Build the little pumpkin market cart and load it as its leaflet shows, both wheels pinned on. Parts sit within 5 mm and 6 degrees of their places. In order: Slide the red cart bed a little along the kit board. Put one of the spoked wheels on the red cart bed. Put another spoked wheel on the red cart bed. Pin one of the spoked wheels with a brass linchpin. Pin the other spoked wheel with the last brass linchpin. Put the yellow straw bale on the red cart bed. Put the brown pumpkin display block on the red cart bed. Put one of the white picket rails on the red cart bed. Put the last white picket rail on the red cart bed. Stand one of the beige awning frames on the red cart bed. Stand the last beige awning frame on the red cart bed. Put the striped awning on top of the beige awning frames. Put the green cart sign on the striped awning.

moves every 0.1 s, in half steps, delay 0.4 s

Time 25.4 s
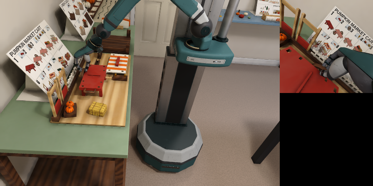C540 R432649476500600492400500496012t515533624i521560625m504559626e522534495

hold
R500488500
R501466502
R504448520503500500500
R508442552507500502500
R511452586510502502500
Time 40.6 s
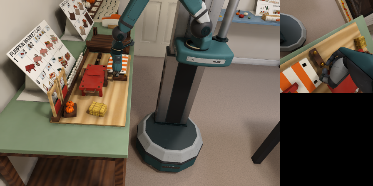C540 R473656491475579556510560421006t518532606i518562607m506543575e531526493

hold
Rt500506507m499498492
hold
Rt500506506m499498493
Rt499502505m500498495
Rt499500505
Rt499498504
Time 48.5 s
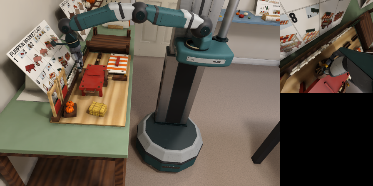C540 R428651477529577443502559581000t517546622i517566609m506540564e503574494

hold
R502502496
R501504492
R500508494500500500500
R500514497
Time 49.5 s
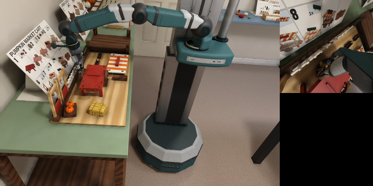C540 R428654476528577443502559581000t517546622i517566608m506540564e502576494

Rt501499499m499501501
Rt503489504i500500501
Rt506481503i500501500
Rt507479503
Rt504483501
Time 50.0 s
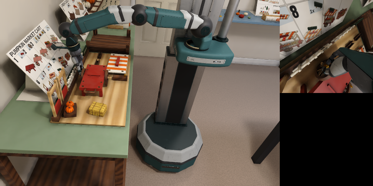C540 R428655475528577443502559581000t516545622i517566608m506540564e502577493

Rt500492500m501500499
Rt498499500
hold
Rm500499500
hold
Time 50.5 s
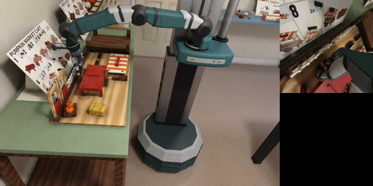C540 R428656475529577443502559581015t522523626i517565608m505541565e502577494

Rm499498500
Rm499499500
hold
Rm500501500
R501498502t497493497i499505499m502504510
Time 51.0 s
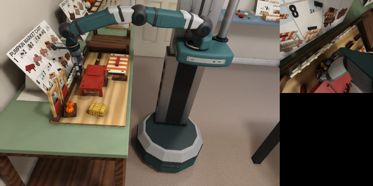C540 R428656475529577443502559581016t521522626i517566608m506540564e502577494

R500484503t497494490
R500466506t496495482
R505444506498494501500i500502500m500502503
R511430506496484501500t499502489
R525434507490462504500t499500500i500499500
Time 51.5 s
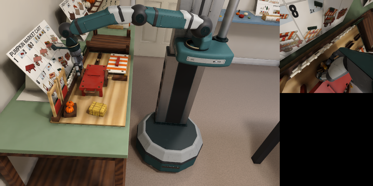C540 R428656476529577443502559581017t520521625i517566608m505540566e502577494

R539454508486442505500t500505499i501494498m500500498
R548476509484432506500t500502499i500499500m499500500
R548492509485428508500t501504498i500502501m500500501
R548500509485428508500m500500501
R548500509488428508500
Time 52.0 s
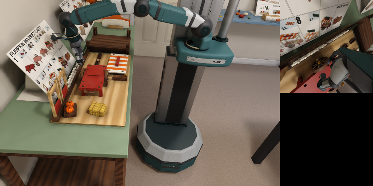C540 R430642477535576444491562578024t517519607i517571607m506544574e505565495

R549498508488428508500
R549498508491428508500
R549500508491428508500
R549500508494428508500
R549498508494428508500
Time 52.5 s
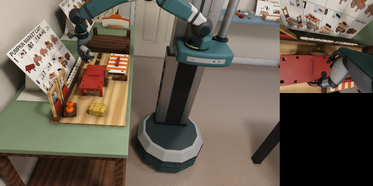C540 R444639480559573465445568549020t517523607i517571608m506544574e512547496

R549498508494428508500
R549500508497428508500
R551500506497426508500
R551498506499426508500
R551498506499428508500
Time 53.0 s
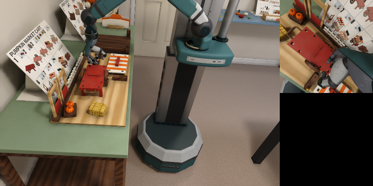C540 R457639483565576501424565499020t517523606i517571608m506544574e521535496

R552498508499428508500
R552500508502428509500
R552500508502428509500
R552500508504428510500
R552504508505430509500
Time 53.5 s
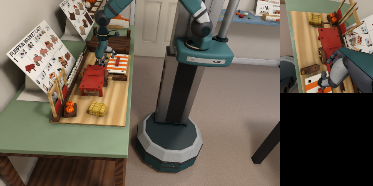C540 R469639487545581537436558450020t517523606i517571608m506544574e530526495

R552514508505432509500
R543540507507440508500
R534566505505454506500
R520576504503474503500
R507570502501490502500
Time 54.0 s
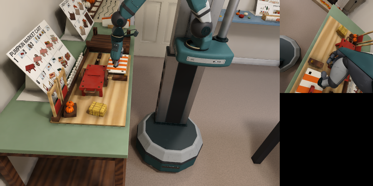C540 R481640489507582556473556422020t517523606i517571608m506544574e542517496

R503542500
R502516499
R502502499500500500500
hold
hold
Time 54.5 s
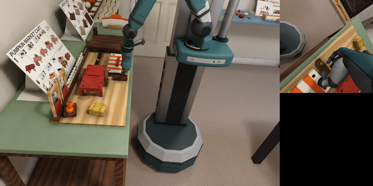C540 R487654491483580557498558419020t517523606i517571608m506544574e538520494

Rt500505500i500495500
R500500500
Ri500495500
Ri501495500
Rt500501500
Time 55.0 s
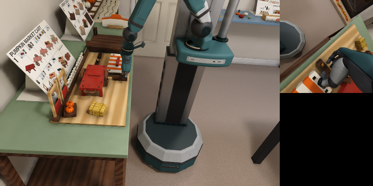C540 R487657491483580557499558419020t517523606i517571608m506544574e536521493

Rt500498500i500499500
Rt500503499i500495498m500500499
Rt500504500i500499500m500500501
hold
Rt501504498i501496498m500500499
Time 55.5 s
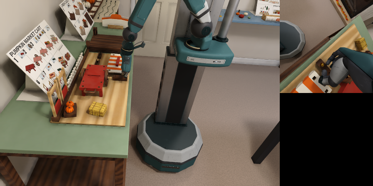C540 R487657491483580557499558419011t517528607i518564608m506543574e536521493

Rt500501500i500501500m500501500
Rt500502499i500497499m500500499
Rt500499501i499502501m500500501
hold
hold
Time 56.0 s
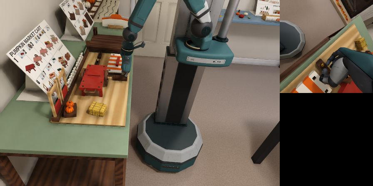C540 R487657491483580557499558419005t518533606i518560607m506543574e536521493

Rt500506507m499498492
hold
Rt500506506m499498493
Rt499502505m500498496
Rt499499505
Rt499498505m500499498
Rt499498504
Rt499498503
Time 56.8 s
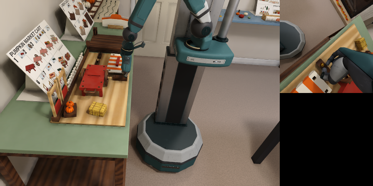C540 R487657491483580557499558419000t518538613i518562608m505542567e536521493

Rt500498503
Rt500498502
Rt500498502
Rt499498501
R500502500t499498501
R500516500
R502532499t500498501
R500536500500498500500
R501530502
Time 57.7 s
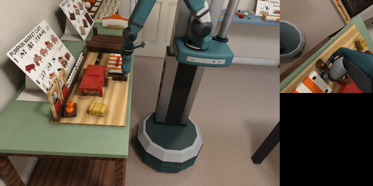C540 R487657491483580557499558419004t516533622i518562608m505540564e536521493

R501516502t500499501
R501506502
hold
Rt500499500
hold
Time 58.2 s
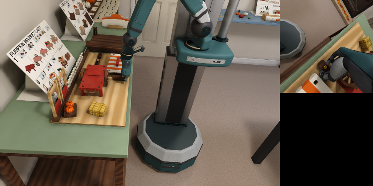C540 R487664491483580557499558419006t516531623i518562608m505540564e532525492

Rt500485500
Rt500501500
Rt501519498
Rt500519498
Rt501516498
hold
Rt501511496
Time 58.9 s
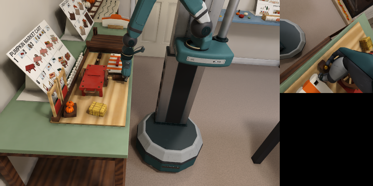C540 R487664491482580557499558419014t515522624i518562608m505540564e531525492

Rt502511496
Rt502510496
hold
Rt502508497
hold
